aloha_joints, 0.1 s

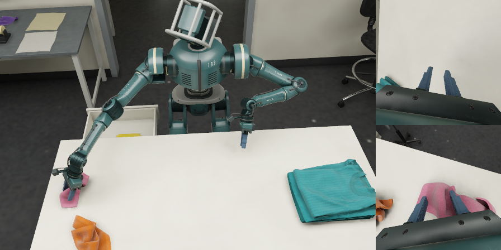R joints 66 43 -54 24 46 -60 -139, 584 -648 839, 23 -42 -88, -85 -53 4, 54. L joints 24 66 -51 144 30 -74 -21, 361 206 872, 54 -14 -83, -84 -1 -55, 29. Torso joints 383. Base. Camera 1593 -52 2281, -70 -1 -71, 3 100 -4
[0.420, 1.147, -0.888, 2.505, 0.519, -1.294, -0.371, 0.26, 1.155, 0.750, -0.946, 0.414, 0.799, -1.052, -2.422, 0.49, 0.383, 0.000, 0.000, 0.000]

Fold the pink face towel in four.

[0.423, 1.144, -0.888, 2.504, 0.520, -1.298, -0.373, 0.26, 1.148, 0.729, -0.985, 0.406, 0.742, -1.035, -2.386, 0.49, 0.383, 0.000, 0.000, 0.000]
